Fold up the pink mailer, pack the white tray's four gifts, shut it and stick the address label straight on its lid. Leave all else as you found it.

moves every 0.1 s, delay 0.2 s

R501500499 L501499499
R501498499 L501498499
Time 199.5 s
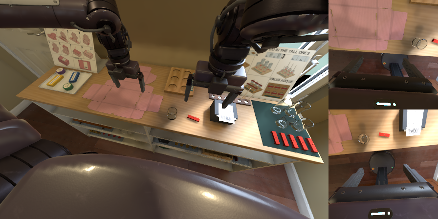C556 R535571310500600500597500476110e585481249 L464589344500600500597500476110e406506299 E514556

R501493498e499495502 L500493498e502494501
R500488498e500488502 L500487498e501488501
R500483498e499482502 L501482498e502483502
R501479498e499480501 L501479499e502480502
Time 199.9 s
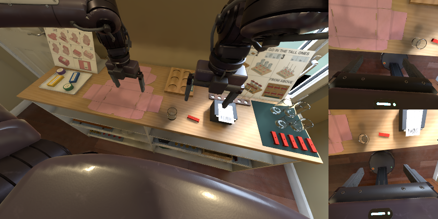C556 R535571310500600500597500476110e585481249 L464589344500600500597500476110e406506298 E514556

R501474499e499479500 L501474499e502478501
R501474499e499479500 L501474499e502478500
R501478498e499480501 L501478498e502479501
R501480498e499480502 L500480498e502480502
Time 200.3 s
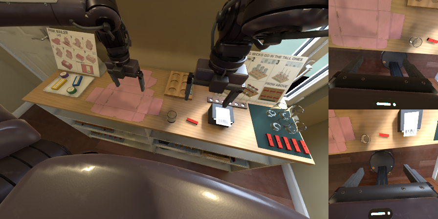C556 R535569310500600500597500476110e585482249 L464588344500600500597500476110e406507298 E514556

R501480499e499480502 L500479499e502479502
R501479499e499480502 L501479499e502479501
R500480498e499480502 L501480498e502480502
R500480498e499480502 L501479498e502480502
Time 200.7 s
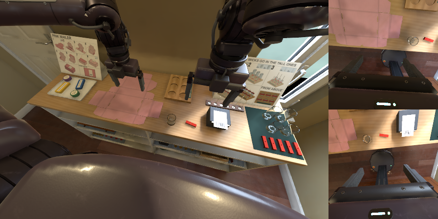C556 R535569310500600500597500476110e585481249 L464587344500600500597500476110e406506298 E514556

R501479498e499480502 L501479498e502479502
R501479499e499480502 L501479499e502479501
R501480499e499480502 L500479499e502480502
R501481498e499480502 L500479498e502480502
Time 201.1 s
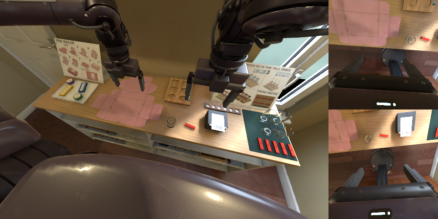C556 R535569310500600500597500476110e585481249 L464588344500600500597500476110e406506298 E514556

R501480498e499480502 L501480498e502480502
R501479498e499480502 L501480498e502480502
R501479498e499480502 L501479498e502479502
R501480498e499480502 L501479499e502479502
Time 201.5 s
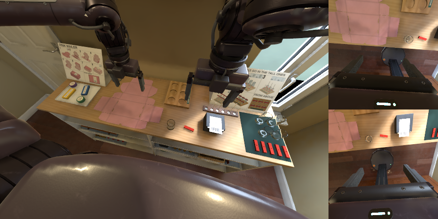C556 R535569310500600500597500476110e585481248 L464588344500600500597500476110e406506298 E514556

R501482499e500481504 L501482499e502480502
R501487499e500483506 L500487498e502483503
R500493499e500490504 L500492498e502490503
L501497499
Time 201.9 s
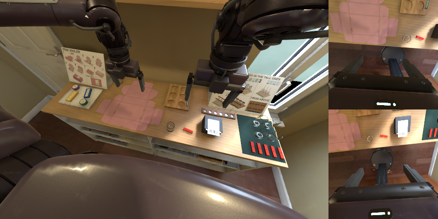C556 R535570310500600500597500476110e585482249 L464589344500600500597500476110e406507298 E514556

hold
hold
hold
hold
B500502500
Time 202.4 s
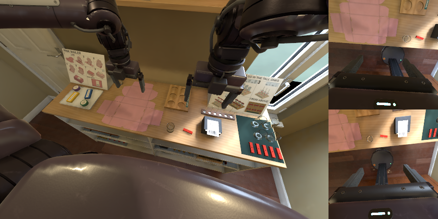C556 R535571310500600500597500476110e585481249 L464589344500600500597500476110e406506298 E514556

B501507500
B503514500
B504521500
B505528500
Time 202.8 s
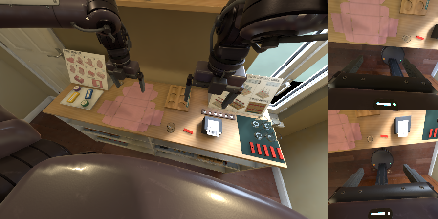C556 R535571310500600500597500476110e584481250 L463589344500600500597500476110e405506299 E514556

B506535501
B508541501
B509545501
B509549500
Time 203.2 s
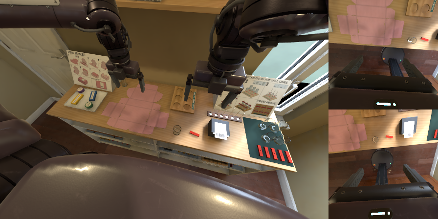C556 R535571310500600500597500476110e584481250 L463589344500600500597500476110e405506299 E514556

B509553500
B510556500
B511557501
B511558501
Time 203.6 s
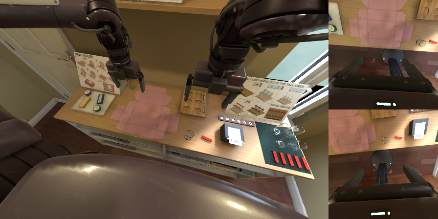C556 R535571310500600500597500476110e584481250 L464589344500600500597500476110e405506299 E514556

B510558501
B510557501
B510555501
B509552500
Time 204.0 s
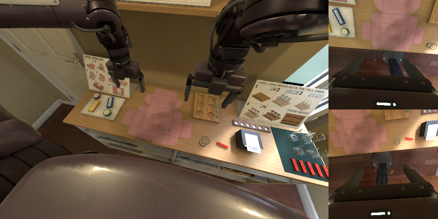C556 R535571310500600500597500476110e585481249 L464589344500600500597500476110e406506298 E514556

B509547500
B508543500
B507538501
B506531500
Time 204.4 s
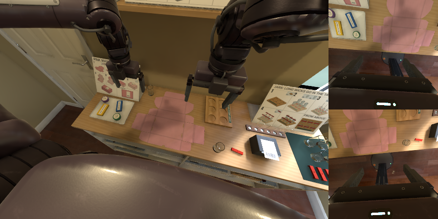C556 R536571310500600500597500476110e586481249 L464589344500600500597500476110e407506298 E514556

B505525500
B503518500
B502511500
hold
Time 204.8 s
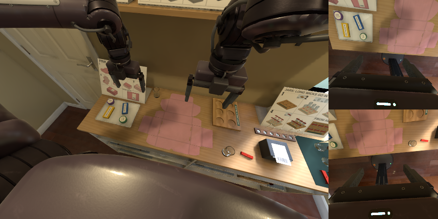C556 R536571309500600500597500476110e586481248 L464589343500600500597500476110e407506298 E514556

hold
hold
hold
hold
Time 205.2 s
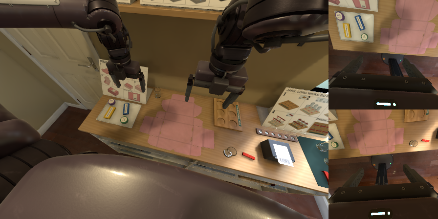C556 R536571310500600500597500476110e585482249 L464589344500600500597500476110e406506299 E514556

hold
E491503
L501499498 E470509
E449515
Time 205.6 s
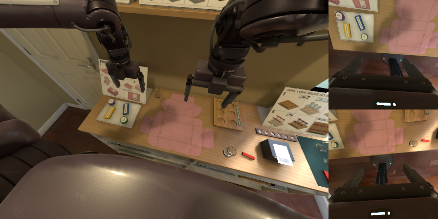C556 R535571310500600500597500477110e585481250 L463589344500600500597500477110e405506298 E514556

E443517
E459513
hold
hold
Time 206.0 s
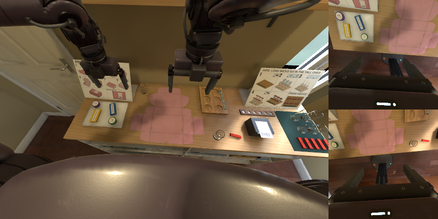C559 R519570316500600500600500498110e580481268 L442588334500600500600500498110e394505277 E502560

hold
hold
hold
hold
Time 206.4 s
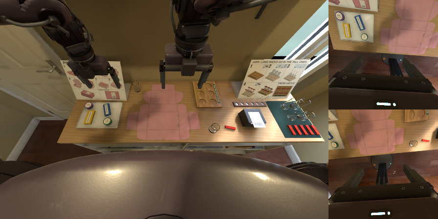C560 R516570317500600500600500500110e579480270 L439588333500600500600500500110e394505275 E500560

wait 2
R501500499500502500500
R500500500500504501500
R499501502501506501500
R499501503501507501500
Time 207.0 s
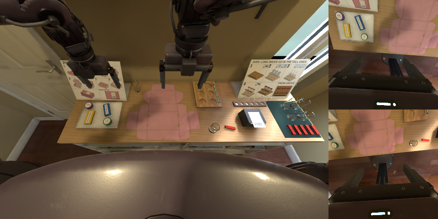C560 R516570317500600500600500497110e579481271 L439588333500600500600500500110e394505275 E500560

R498501503501509502500
R498502503501511502500
R497502504500513502500
R496502506500515502500
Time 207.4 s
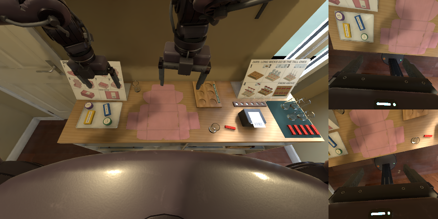C560 R515571319498600501599503484110e580482273 L439588333500600500600500500110e394505275 E500560

R496503507501517503500
R496504507501519503500
R496504508500520504500
R495504509500522504500
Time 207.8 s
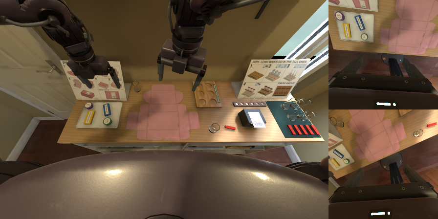C560 R513572322495600502593506463110e580484276 L439588332500600500600500500110e394505274 E500560

R495504510500524504500
R495505511500526505500
R495506511499527505500
R495506512499529505500
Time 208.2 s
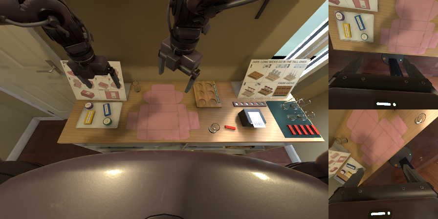C560 R510575328489599505570511429110e582488282 L439588332500600500600500500110e393505274 E500560

R495506513498530506500
R495507513498531506500
R496508514497533506500
R497508514496535507500
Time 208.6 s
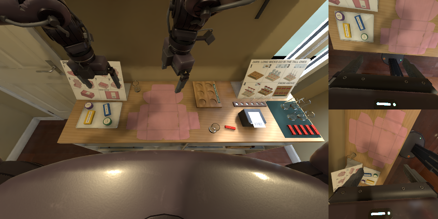C560 R507577333485599507536512407110e583492287 L439588332500600500600500500110e393505274 E500560

R498509515496536508500
R499510515496537507500
R500511515495538507500
R500511515494538508500
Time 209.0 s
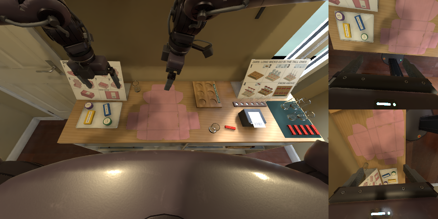C560 R506582341479597511475506403110e585500294 L439588332500600500600500500110e393505274 E500560

R501512516494539508500
R503513516493540508500
R505515516493541508500
R505516515493541508500
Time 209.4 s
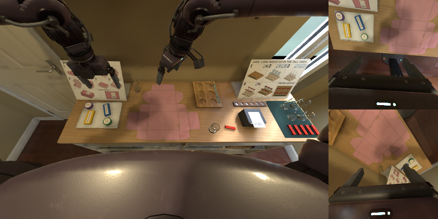C560 R505587348476596515430494429110e586506299 L439588332500600500600500500110e393505274 E500560

R507516515492542508500
R509517514492542508500
R509518514492542508500
R510520513492542508500
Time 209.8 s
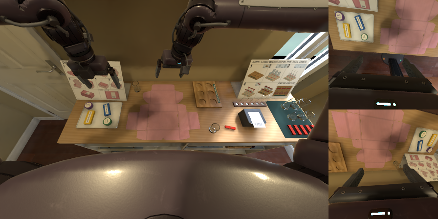C560 R508595356476595519403476494110e588517304 L439588332500600500600500500110e393505274 E500560

R512521512492542508500
R514521511492542507500
R515521510493541507500
R515522508493541507500
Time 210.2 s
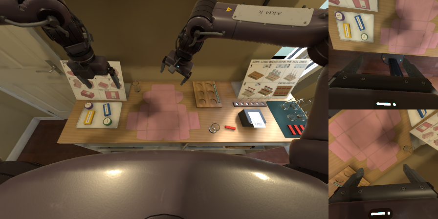C560 R513605362478595522423469556110e590527307 L439588332500600500600500500110e393505274 E500560

R517523507493541507500
R517523506493540506500
R518523505494538506500
R518523504495537505500
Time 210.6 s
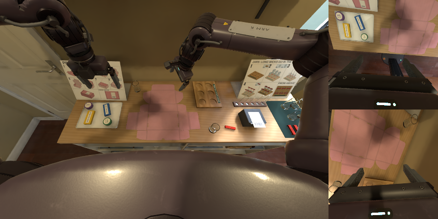C560 R520615366483596523474473593110e592536308 L439588332500600500600500500110e393505274 E500560

R518523502495536505500
R518523501495535505500
R519522500496534504500
R519521499496533503500e502520499
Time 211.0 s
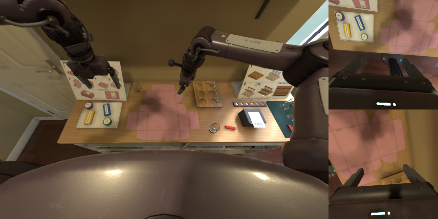C560 R528626368489597524529481594110e594544308 L439588332500600500600500500110e393505274 E500560

R519521498497531503500
R518520497498529503500
R517519496498528502500
R516518496498526501500
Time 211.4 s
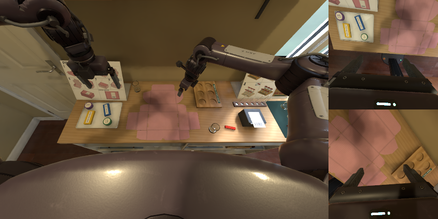C560 R535634368495597523566486574110e595550307 L439588332500600500600500500110e393505274 E500560

R516516495498524501500
R515515495499522501500
R514514495499520501500
R513512495499519501500
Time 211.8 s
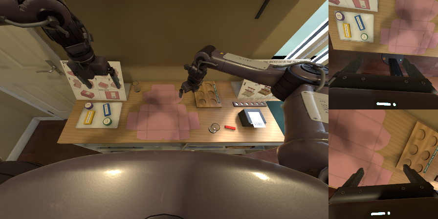C560 R542643366502598520591490539110e596557306 L439588332500600500600500500110e393505274 E500560

R511511494500516501500
R510509495500514500500
R509508495500512500500
R507506496500510500500
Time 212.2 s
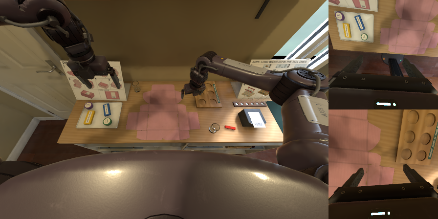C560 R547648365505598519598491517110e597560305 L439588332500600500600500500110e393505274 E500560

R506505497500508500500
R504504497500505500500
R503502498500503500500
hold
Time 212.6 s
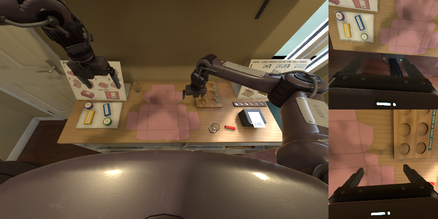C560 R550651364508598518600491503110e597562304 L439588332500600500600500500110e393505274 E500560

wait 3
R500499498
R500498497
hold
hold
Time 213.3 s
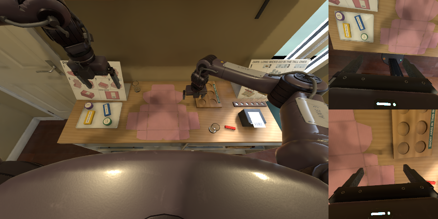C560 R550651363508598517600491502110e597562304 L439588332500600500600500500110e393505274 E500560

R501499499500501500460 L501501500500500500460
R501499499500501500460 L503512505501500501460
R500500499500500500460 L505525510502500501460
L506535515503500501500
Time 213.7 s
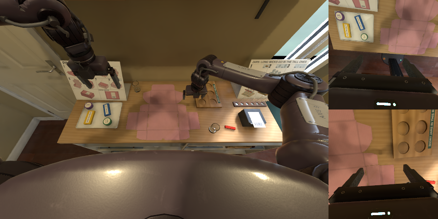C560 R550651363508598517600491501110e597562304 L439589332500600500600500500110e393505274 E500560

R500500499500500500460 L507540519504500502460e508519527
R500499499500500500460 L508543520504500502460e507527530
R501499499500500500460 L508544520504500502460e508530530
R501499498500500500460 L508543520505500501460e508532527
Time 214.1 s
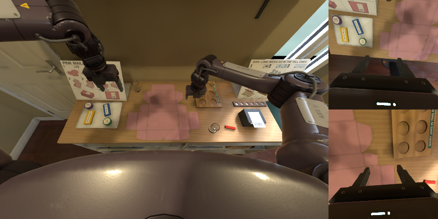C560 R550651363508598517600491501070e597562304 L441603339498600503600502501069e396511283 E500560

R500499498500500500460 L508543519505500501460e511530525
R500499498500500500460 L508544519505500502500e513531524
R500499499500500500461 L508543520504501502500e515533523
L508543520504501502500e515538521
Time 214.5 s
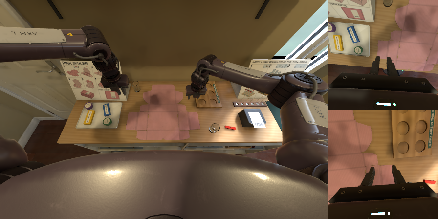C560 R550651363509598517600491501032e597562304 L445625349495599510600505501004e401527297 E500560

L508542520505500502500e515540518
L507538517504500501500e515533514
L506531514503500501500
L504517508
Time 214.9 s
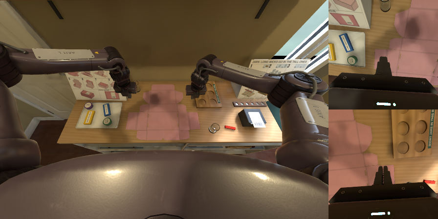C560 R550651363509598517600491501000e597562304 L448642358492599514600508501000e405539303 E500560

R501498498
hold
R500499498 L499499498501500500500
L499499499
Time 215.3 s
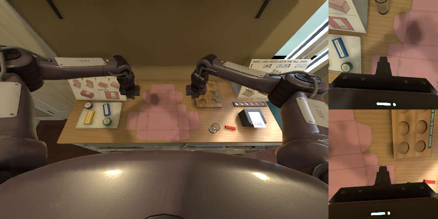C560 R550650363509598517600491501000e597562304 L450651362491598517600509501000e409545306 E500560

hold
hold
hold
L501499498
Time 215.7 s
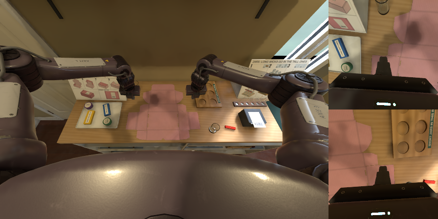C560 R550650363509598517600491501000e597562304 L450651362491598517600509501000e409545306 E500560

L501498497
hold
hold
hold
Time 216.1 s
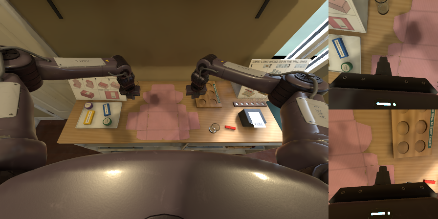C560 R550651363509598517600491501000e597562304 L450650361491598517600509501000e408545306 E500560

R500513499501500499500 L500513499500500501500
R499527499501500497500 L500527499500500503500
R499538499500500496500 L500538499500500504500
R499543499500500495500 L499543501500500504500e520533507
R499546498500500495500 L499547499500500505500
